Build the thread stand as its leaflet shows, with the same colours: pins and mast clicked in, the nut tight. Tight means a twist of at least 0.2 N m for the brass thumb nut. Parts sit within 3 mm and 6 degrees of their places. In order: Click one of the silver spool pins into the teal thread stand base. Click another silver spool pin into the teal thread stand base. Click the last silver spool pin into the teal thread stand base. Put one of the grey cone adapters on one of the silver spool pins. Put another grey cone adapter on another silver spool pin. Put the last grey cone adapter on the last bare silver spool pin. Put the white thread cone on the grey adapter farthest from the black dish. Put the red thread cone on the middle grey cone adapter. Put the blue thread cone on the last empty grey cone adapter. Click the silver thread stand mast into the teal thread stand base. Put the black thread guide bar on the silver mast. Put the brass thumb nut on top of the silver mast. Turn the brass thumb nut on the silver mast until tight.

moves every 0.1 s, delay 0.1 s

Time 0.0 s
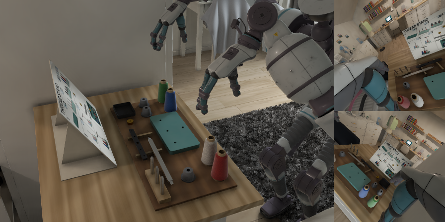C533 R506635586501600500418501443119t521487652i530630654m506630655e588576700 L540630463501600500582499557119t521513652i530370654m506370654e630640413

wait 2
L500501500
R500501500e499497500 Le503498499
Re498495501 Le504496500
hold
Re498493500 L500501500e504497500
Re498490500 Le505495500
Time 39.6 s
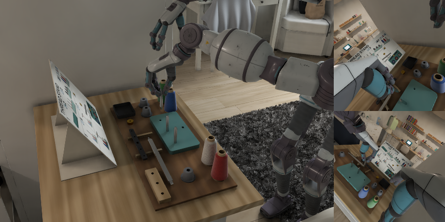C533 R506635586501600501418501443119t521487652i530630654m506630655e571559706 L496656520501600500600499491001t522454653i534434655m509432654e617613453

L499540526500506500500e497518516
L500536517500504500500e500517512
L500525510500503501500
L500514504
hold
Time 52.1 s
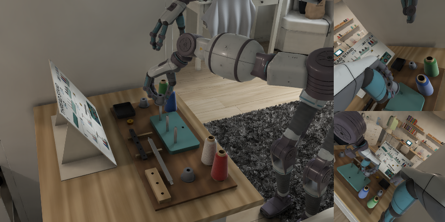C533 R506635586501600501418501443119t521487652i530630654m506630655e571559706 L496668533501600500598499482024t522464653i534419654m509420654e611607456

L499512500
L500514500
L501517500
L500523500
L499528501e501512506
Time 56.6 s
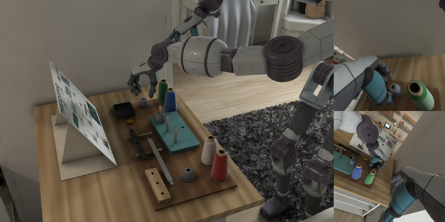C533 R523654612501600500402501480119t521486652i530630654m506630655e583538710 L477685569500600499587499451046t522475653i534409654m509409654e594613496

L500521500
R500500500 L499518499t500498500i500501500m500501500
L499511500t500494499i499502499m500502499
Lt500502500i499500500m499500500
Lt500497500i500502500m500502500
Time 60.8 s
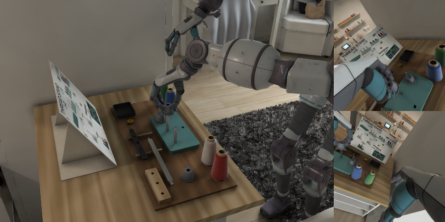C533 R523654612501600500402501480119t521486652i530630654m506630655e583538710 L502667514501600500600499491024t521465653i534420655m509421654e621606444

L499510501
L499514501
L499513500
L500514500
L500516500
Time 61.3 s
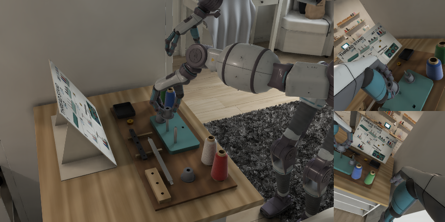C533 R523654612501600500402501480119t521486652i530630654m506630655e583538710 L502672515501600500600499491024t521465653i534420655m509421654e621609445

L500523500e501509503
L500529500e501511504
L500526500
L500520500
L500514499
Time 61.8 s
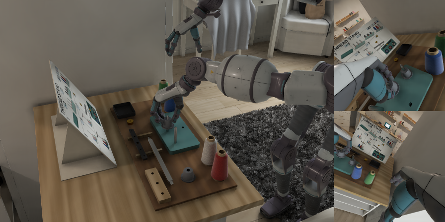C533 R523654612501600500402501480119t521486652i530630654m506630655e583538709 L502684515501600500600499491024t521465653i534420655m509421654e622614447

L501512500
L500508500
hold
Lt502490497i498507498
Lt502488497
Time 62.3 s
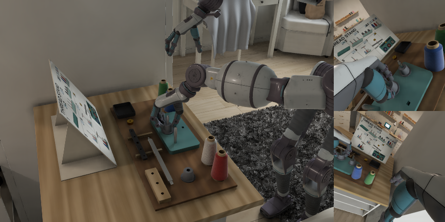C533 R523654612500600500402501480119t521486652i530630654m506630655e583538710 L502689514501600500600499491024t521465653i534420655m509421654e622617448

Lt502490498i499506498m500503499
Lt501497500i500502500m500501500
Lt500501500i501500500m500499500
Li500499500
Lt500501500i500499500m500499500
Li500499500m500499500
Lt500503500i500497500m500496500
Lt500505500i500493500m500494500
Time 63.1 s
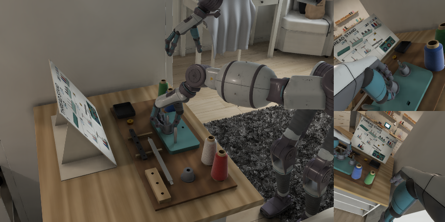C533 R523654612501600500402501480119t521486652i530630654m506630655e583538709 L502689514501600500600499491028t521467653i534418655m509419654e622617448

Lt500503500i500495500m500496500
Li500498499
L500498500m500499500
L500489500t500503500i500497500m500496500
L501478499t500504500i500495500m500495500
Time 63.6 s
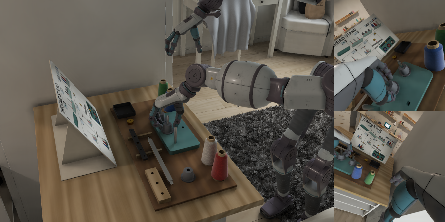C533 R523654612501600500402501480119t521486652i530630654m506630655e583538710 L502689514501600500600499491037t521471653i534413654m509414654e622617448

L502466493e501480489
L505462485500498500500e505477484
L509472468500496500500e514483478
L514491453500494499500e524493475
L515499445500493499500e528497474
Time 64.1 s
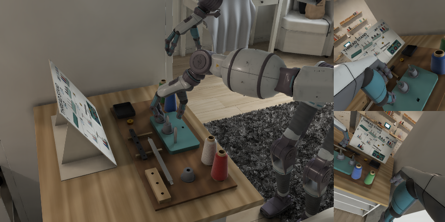C533 R523655612501600500402501480119t521486652i530630654m506630655e583538710 L505674505500600500600500495045t521475653i534408654m509409654e625609441

L514499444500493500500e529496475
L515501445500493500500e529497477
L516501446500492500500e529496479
L516501446500492499500e528496481
L515504447500493499500e526497483
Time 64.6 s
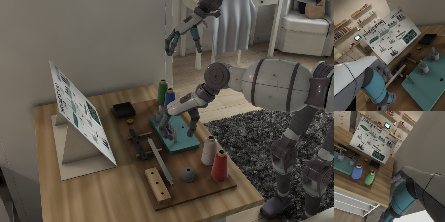C533 R523654612500600500402500480119t521486652i530630654m506630655e583538710 L513674476500600500600500509046t521475653i534408654m509409654e641607428

L513514451500493500500e523503487
L511523459500492500500e519508493
L508527472500494500500e512511498
L503522485500496500500
L501514495
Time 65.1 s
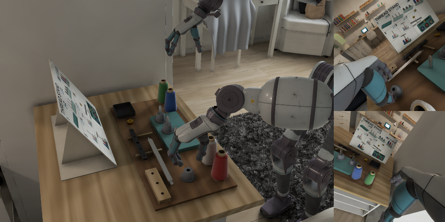C533 R523654611500600500402500480119t521486652i530630654m506630655e583538710 L519683455501600501598499520046t521475653i534408654m509409654e652609423

L500505499
L500500501
hold
hold
L500500500
L500504500t500496500i500503500m500503500
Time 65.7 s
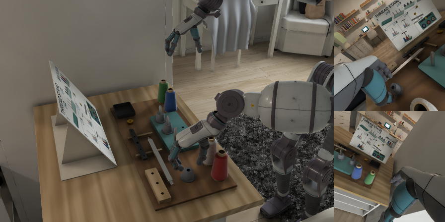C533 R523654612501600500402501480119t521486652i530630654m506630655e583538710 L519685454501600500598499522046t521475653i534408654m509409654e652611423

L500511500i500504500m500505500
L500517500t500496500i500504500
L500518500t500497499i499500500m501500500
L500513499t501492499i499502500m500502500
L500507500t500501500i500499500m500499500
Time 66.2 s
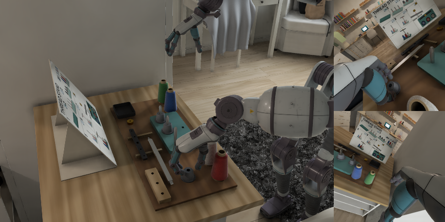C533 R523654612501600500402501480119t521486652i530630654m506630655e583538710 L519691454501600500598499522037t521470653i534412654m509414654e652614425

Lt500497500i500502500m500503500
Lt500504500m500499500
Lt500498500i500503500m500503500
Lt500497500i500504500m500505500
Li500504500
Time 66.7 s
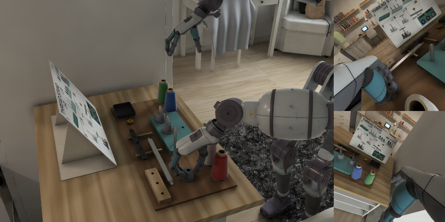C533 R523654612501600500402501480119t521486652i530630654m506630655e583538710 L519693454501600500598499522033t522468653i533414654m509415654e652615425

Lt500497500i500504500m500505500
Lt500502500i500504500m500499500
Lt500499500i500501500m500501500
Lt500493498i500502499m500503498
Lt501489498m500505498
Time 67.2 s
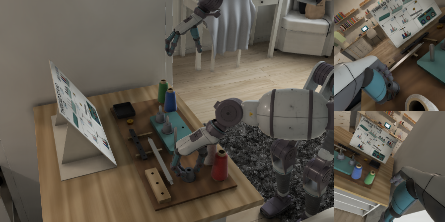C533 R523654612501600500402501480119t521486652i530630654m506630655e583538710 L519693454501600500598499522028t522467653i534419655m509419655e652615425

Lt501493498m500503499
Lt500493498i499503499m500503499
Lt500493498i499504499m500504499
Lt500492498i499505499
hold
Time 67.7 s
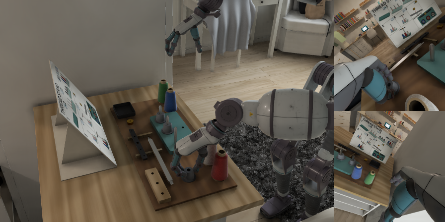C533 R523654612501600500402501480119t521486652i530630654m506630655e583538710 L519693454501600500598499522024t522464652i533418654m509420654e652615425

L500495500t500491498m499505498
L500487500e500492496
L499477502e500487495
L499470506500502500500t501490498e499484495
L497462511500504500500e497482495
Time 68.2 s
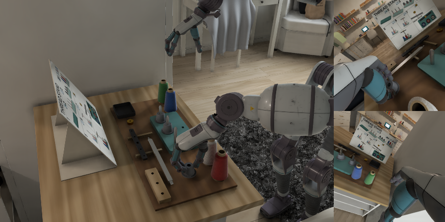C533 R523654611501600500402501480119t521486652i530630654m506630655e583538709 L519686455501600500598499521024t522464652i533419654m508420654e652612424

L496457518500505500500e494480496
L494460526500506500500i500506499e489483499
L492469536500506500500t501489498m500506499e483487504
L491484545500506499500t501488497m500506498e478495510
L489492548500506499500t501487497i499507498m500507498e476499514
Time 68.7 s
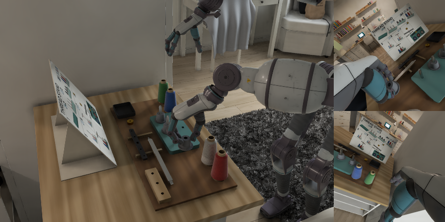C533 R524654612501600500402501480119t521486652i530630654m506630655e583538709 L516668468500600500599500512024t522464653i534419655m509421654e648604423

L488497550500506500500e475502517
L489500549500506500500e475504518
L490501543500505500500e478504516
L493500531500503500500e484502512
L496500519501502500500
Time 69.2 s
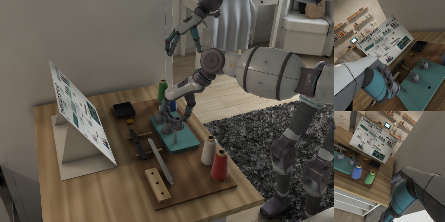C533 R523655612501600500402501480119t521486652i530630654m506630655e582538709 L510667493501600500600499502023t522464653i534419654m509421654e635604431

L498499508
hold
hold
hold
hold
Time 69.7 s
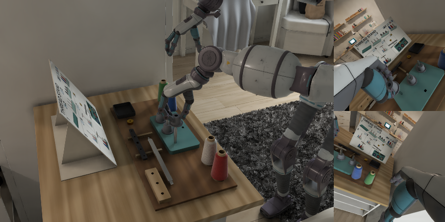C533 R523654612501600500402501480119t521486652i530630654m506630655e583538709 L510667496501600500600499500023t522464653i534419654m509421654e632605433

L499505499
L499511499
L499514499
L499513499
L500514500
L501517501
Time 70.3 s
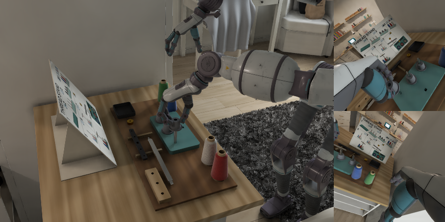C533 R523654612501600500402501480119t521486652i530630654m506630655e583538710 L509671495501600500600499500023t522464653i534419654m509421654e633607434

L500523501e500509504
L499528500e500511505
L500526500e501512505
L500521501e501511504
L499514500499500501500
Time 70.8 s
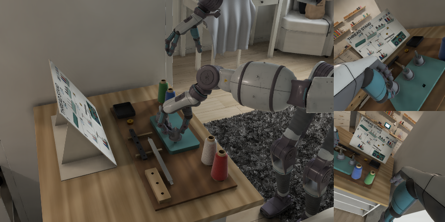C533 R523654612501600500402501480119t521486652i530630654m506630655e583538710 L509684496501600500600499500023t522464653i534419654m509421654e633613436

L500513500
L501507500
L501503500
hold
L500501500
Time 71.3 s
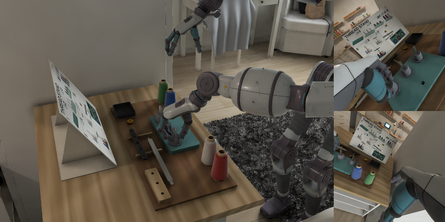C533 R523654612501600500402501480119t521486652i530630654m506630655e583538710 L509689496500600500600500500023t522464653i534419654m509421654e633616437

Lt501490498i499505499m500505499
Lt500497500i500502500m500502500
Lt500501500i500499500m500499500
hold
Li500499500
Lt500501500i500499500m500499500
Lt500503500i500497500m500497500
Lt500506500i500495500m500493500
Lt500505500
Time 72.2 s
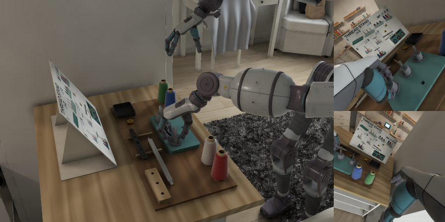C533 R523654612501600500402501480119t521486652i530630654m506630655e583538709 L509689496501600500600499500029t521467653i534416655m509418655e633616437

Lt500502500i500498500
L500498500t500501500
L500491500t500504500i500497500m500496500
L500481500i500496500
L502468498e501483492
